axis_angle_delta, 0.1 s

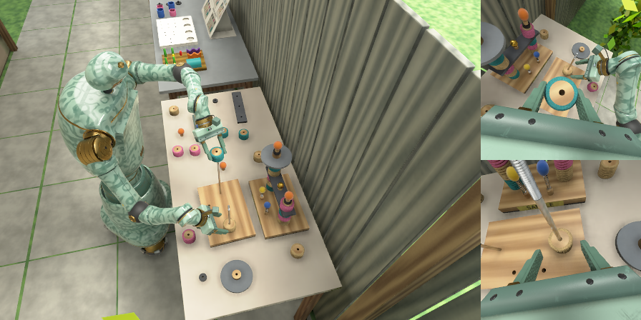R 588 -399 89, 59 25 -77, 39 -92 0, 74. L 567 -214 319, 34 -54 -77, -84 -54 0, 54. Base. Camera 686 -1022 1309, -2 62 -79, 100 3 0

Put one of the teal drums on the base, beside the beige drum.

right position: 0.0 0.0 0.0; rotation: -0.35 -0.39 -0.85 0.1
left position: 0.0 0.0 -3.3; rotation: -0.82 -0.30 -0.49 0.1; gripper: 4.2
base: 0.0 0.0 0.0
